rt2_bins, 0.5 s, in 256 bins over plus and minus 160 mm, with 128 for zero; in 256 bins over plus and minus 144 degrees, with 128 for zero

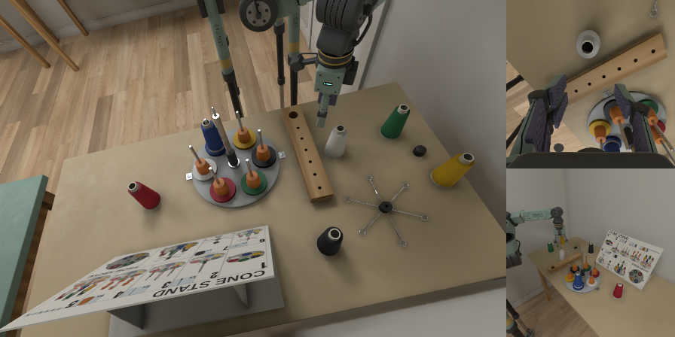R 584 83 175, -1 -1 -100, 87 -50 -1, 64. Base. Camera 973 -106 646, -50 -2 -87, 18 97 -13

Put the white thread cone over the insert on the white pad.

0 140 157 122 128 128 128 119 128 128 128
